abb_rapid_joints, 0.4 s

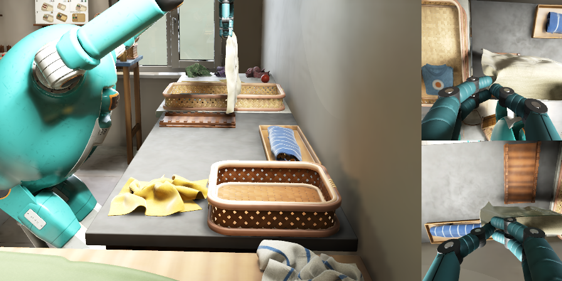R joints 151 36 -75 61 115 -112 -25, 511 11 307, 1 0 -100, 0 100 0, 0, tips 0 -5 143, 12 7 145, -12 7 146. L joints 157 69 -93 81 -59 109 -44, 513 211 306, 1 0 -100, -1 -100 0, 0, tips 0 6 143, 12 -8 146, -12 -7 146. Torso joints 332. Base. Camera 531 -1445 391, -4 96 -27, 100 5 0
T_ROB_R: MoveAbsJ [151.2,36.2,-74.8,61.3,114.9,-111.6,-25.4], vmax, fine, tool0;
T_ROB_R: g_MoveTo 0.0;
T_ROB_R: Set_thumb [0.0,-4.8,143.2];
T_ROB_R: Set_index [11.5,6.7,145.4];
T_ROB_R: Set_middle [-11.5,7.3,145.8];
T_ROB_L: MoveAbsJ [157.3,69.3,-92.8,80.8,-58.6,108.7,-43.5], vmax, fine, tool0;
T_ROB_L: g_MoveTo 0.0;
T_ROB_L: Set_thumb [0.0,6.2,143.1];
T_ROB_L: Set_index [11.5,-7.7,145.9];
T_ROB_L: Set_middle [-11.5,-7.4,145.7];
Set_torso [331.5];
Set_base [0.0,0.0,0.0];

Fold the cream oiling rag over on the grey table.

T_ROB_R: MoveAbsJ [150.9,51.0,-70.8,84.0,121.8,-112.3,-14.7], vmax, fine, tool0;
T_ROB_R: Set_thumb [0.0,6.8,137.1];
T_ROB_R: Set_index [11.5,-3.4,140.9];
T_ROB_R: Set_middle [-11.5,-3.3,141.2];
T_ROB_L: MoveAbsJ [162.4,67.6,-91.3,91.7,-51.0,106.4,-29.3], vmax, fine, tool0;
T_ROB_L: Set_thumb [0.0,-5.2,137.7];
T_ROB_L: Set_index [11.5,3.4,140.8];
T_ROB_L: Set_middle [-11.5,2.8,141.0];
Set_base [0.0,-0.1,0.0];
